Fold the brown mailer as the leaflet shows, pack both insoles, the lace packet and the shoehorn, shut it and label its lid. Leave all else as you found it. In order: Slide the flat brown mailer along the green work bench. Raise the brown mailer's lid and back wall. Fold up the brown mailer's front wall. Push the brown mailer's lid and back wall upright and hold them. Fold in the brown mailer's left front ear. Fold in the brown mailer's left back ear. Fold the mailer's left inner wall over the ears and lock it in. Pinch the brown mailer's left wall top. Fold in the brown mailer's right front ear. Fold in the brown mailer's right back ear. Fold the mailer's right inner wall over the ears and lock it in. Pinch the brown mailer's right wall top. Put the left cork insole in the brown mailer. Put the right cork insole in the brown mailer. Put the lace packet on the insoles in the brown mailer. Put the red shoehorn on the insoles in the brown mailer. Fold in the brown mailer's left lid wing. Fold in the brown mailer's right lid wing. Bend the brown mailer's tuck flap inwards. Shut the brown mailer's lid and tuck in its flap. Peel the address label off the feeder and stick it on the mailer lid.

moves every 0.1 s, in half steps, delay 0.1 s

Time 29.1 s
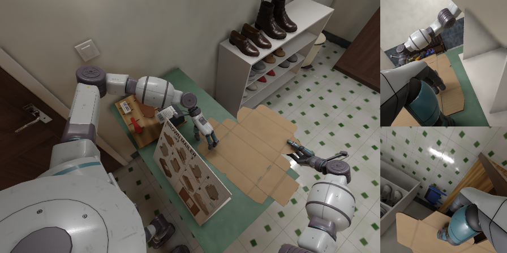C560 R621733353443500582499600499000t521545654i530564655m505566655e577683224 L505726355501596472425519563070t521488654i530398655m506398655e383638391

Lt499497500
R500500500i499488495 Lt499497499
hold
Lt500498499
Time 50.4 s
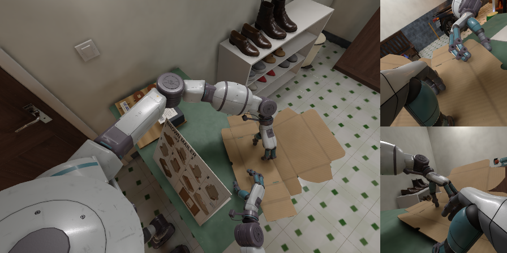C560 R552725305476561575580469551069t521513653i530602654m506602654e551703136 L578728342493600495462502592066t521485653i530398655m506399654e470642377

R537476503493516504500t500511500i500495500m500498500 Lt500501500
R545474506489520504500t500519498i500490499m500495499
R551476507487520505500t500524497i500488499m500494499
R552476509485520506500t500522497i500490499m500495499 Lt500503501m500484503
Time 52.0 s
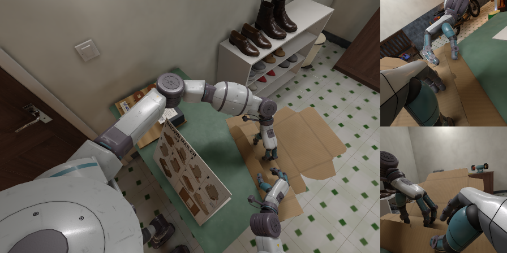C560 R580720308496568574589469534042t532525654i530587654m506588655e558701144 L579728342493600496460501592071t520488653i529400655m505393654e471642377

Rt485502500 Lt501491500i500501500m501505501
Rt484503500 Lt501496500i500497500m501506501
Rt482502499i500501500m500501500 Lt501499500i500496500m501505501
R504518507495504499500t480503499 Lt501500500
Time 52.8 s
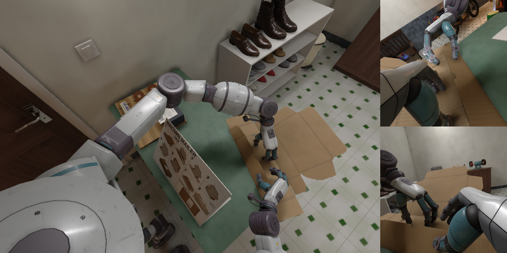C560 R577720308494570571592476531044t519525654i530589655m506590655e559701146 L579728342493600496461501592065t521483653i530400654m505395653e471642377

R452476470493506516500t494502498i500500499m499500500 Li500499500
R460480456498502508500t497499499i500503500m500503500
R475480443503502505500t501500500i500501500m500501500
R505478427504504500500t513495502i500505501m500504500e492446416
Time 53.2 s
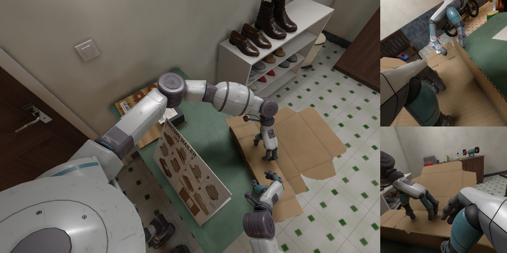C560 R569714302489572568596489527046t505525651i530591654m506592655e560699144 L579728342492600496461501592066t521484653i530399654m505396653e471642377

R534472417506506499500t515499502i500501500m500500499e496420404
R554466412503506498500t512496502i500503500m500503500
R559466411503506498500t505494501i500506500m500506500
R540476439t502492500i500508500m500509500
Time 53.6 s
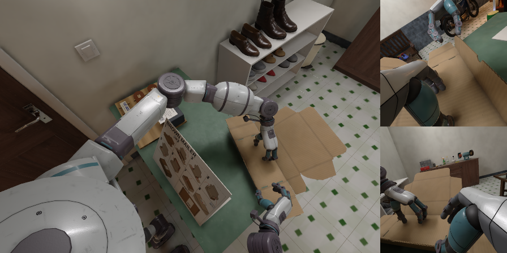C560 R573708286492570571596487523052t519522653i530594655m506594654e559685126 L579728342492600496461501592066t521484653i530399654m505396653e471642377

R519492473502502499500m500506500
hold
hold
hold
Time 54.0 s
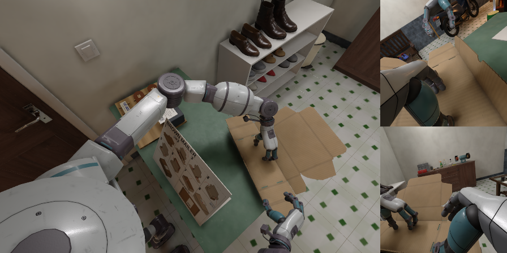C560 R578705278494569573597486521067t521514653i530602655m506602654e558674117 L579728342492600496461501592066t521484653i530399654m505396653e471642377

hold
Lt500502500
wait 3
R504504500 L497528502 B500501500
R507504496 L497528499 B500503500
R509502495 L501528497 B500506500
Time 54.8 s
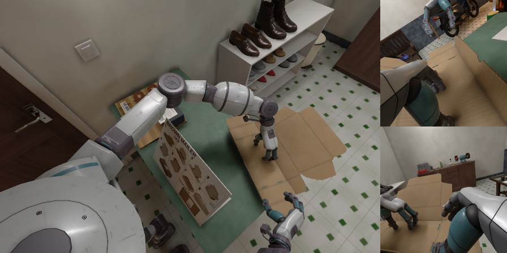C560 R578705278494569573597486521068t521514653i530602655m506602654e558674117 L580728342492600496461501592066t521484653i530399654m505396653e471642377

R512502493 L503528493 B500508500
R513502490 L507528491 B499509500
R517502485 L507528489 B499511500
R518502483 L510528485 B499512500
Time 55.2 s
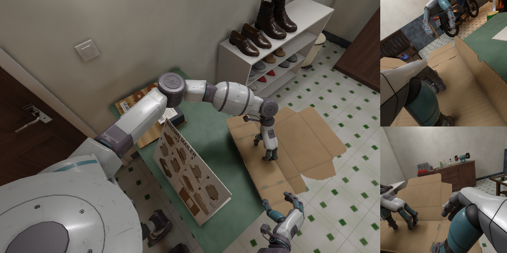C560 R578705278494569573597486521068t521514653i530602655m506602654e556671117 L580728342492600496461501592067t522485653i530399654m506396653e471642378

R519504482 L511528484e523506484 B500514500
R521504480 L513528483 B500515500
R524502478 L514528480 B500516500
R524502478 L515528479 B499516500
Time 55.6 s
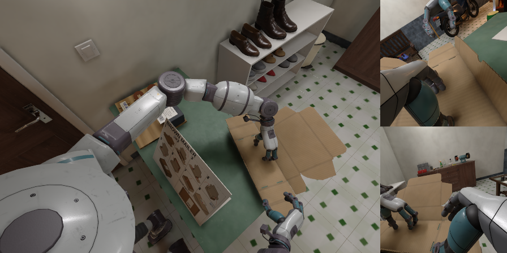C560 R578705278494569573597486521068t521514653i530602655m506602654e552665118 L580728342492600496461501592067t521485653i530399654m505397653e471642380

R523502477 L517528478 B499517500
R525502476e500452484 L517528478 B499518500
R525502476 L517528478 B499518499
R526502477 L515528479 B499517500
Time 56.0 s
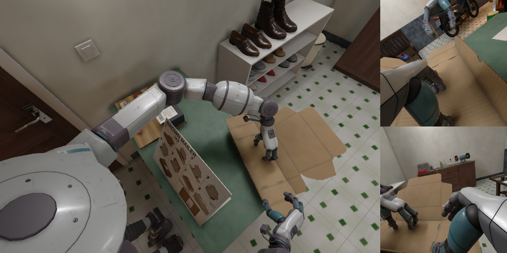C560 R578705277494569573597486521068t521514653i530602655m506602654e547657119 L579728342492600496461501592067t521485653i530399654m505396653e471643382

R523504477 L515528479e524508478 B499517500
R524502478 L515528479e524506478 B500516500
R523502479 L515528482e524508478 B500515499
R519504482 L511528484e521512480 B500514500
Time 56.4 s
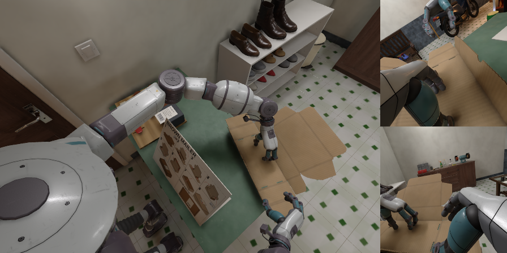C560 R578705278494569573597486521068t521514653i530602655m506602654e542649121 L579728342492600496461501592067t521485653i530399654m505396653e471643383

R519504482 L511528484e519512482 B499513500
R517502485 L509528488e518512483 B499511500
R516502488 L507528491 B499510500
R513502490 L505528492 B500508500
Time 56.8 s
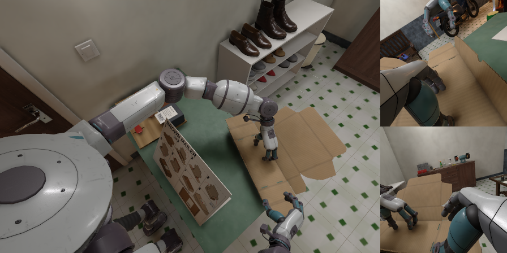C560 R578705278494569572597486521068t521514653i530602655m506602654e538642124 L579728342492600496461501592066t521484653i530399654m505396653e471643385

R512504493 L501528495 B500506500
R508502498 L499528498 B500504500
hold
R503502501
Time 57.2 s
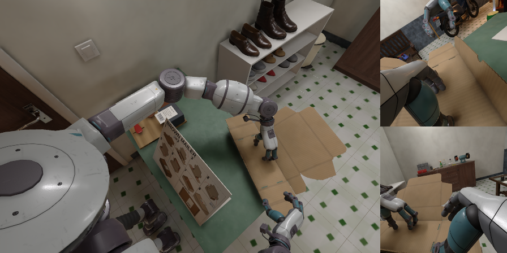C560 R578705278494569572597486521068t521514653i530602655m506602654e536639125 L579728342492600496461501592066t521484653i530399654m505396653e471644385

hold
hold
hold
R546514496503496498500 L502504503500500500500
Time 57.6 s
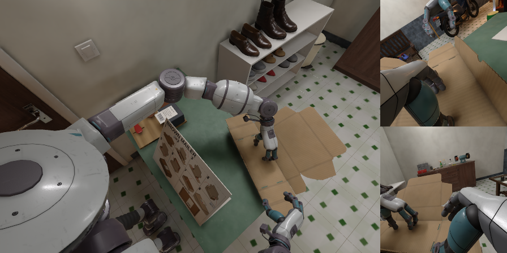C560 R578705278494569572597486521068t521514653i530602655m506602654e536639125 L579728342493600496461501592067t521484653i530399654m505396653e471644385

R591526488507492496500t500499500i500501500m500501500
R618534483509490495500t500496500i500504500m500504500
R617534481509492495500t500499500i500501500m500501500 L502504499i500499500m500500501
R614536483509496499500t500497500i500503500m500503500
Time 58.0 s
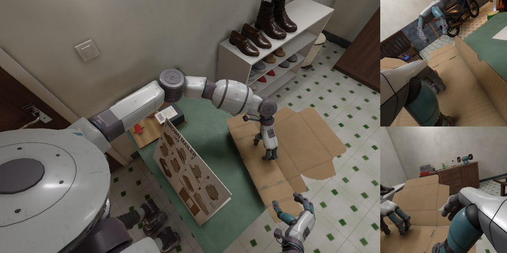C560 R592708276492566574595483525071t521513653i530603655m506603654e536643126 L580728342493600495461502592067t522486653i530399654m506398654e471644386

R609540491507498503500t500494500i500505500m500505500
R596544505505504509500t500491500i500509500m500509500
R584546515503510512500t500490500i500510500m500510500e528550544 Lm500498500
R558542531503512512500t500491500i500509500m500509500 Lm500497500
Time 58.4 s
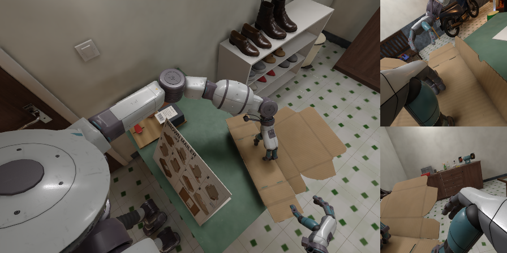C560 R612716274489562577595483526083t521506653i530610655m506610655e540651131 L580727342493600496461501592067t521486653i530398654m506399654e471644385

R526532547501510509500m500506500
R503520563 Lm499497501
R487512571t500501500m500499500
R477510570499504498500t500504500i500496500m500496500
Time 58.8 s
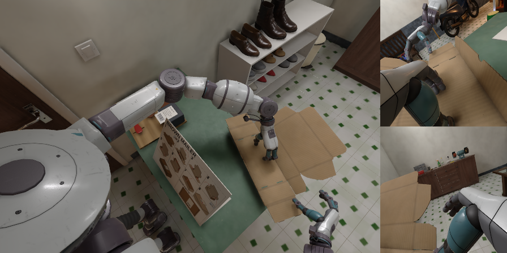C560 R620722283490560579597490521101t521497653i530618655m506619655e544662140 L580728342493600496461501592067t521486653i530398654m506399654e471644385

R472506566t500505501i499497500m500499500
R470504560t501512501i499492501m500496500 Lm499497501
R471500557500504500500t500502500i500499500
R469500553501504497500t500503500i500497500m500494500
